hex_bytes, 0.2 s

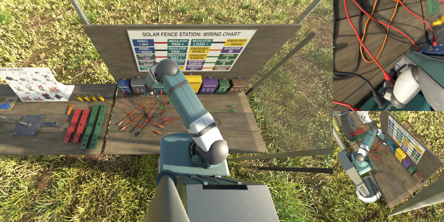R -124 834 582, 40 80 45, -88 47 -5, 1, tips 17 36 105, 18 58 107, 7 46 61. Base. Head 0 64. Camera 899, 0 90 44, 100 0 0

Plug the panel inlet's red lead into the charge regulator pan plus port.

800800800800800800FFF800800800800800800800800811800800800800800
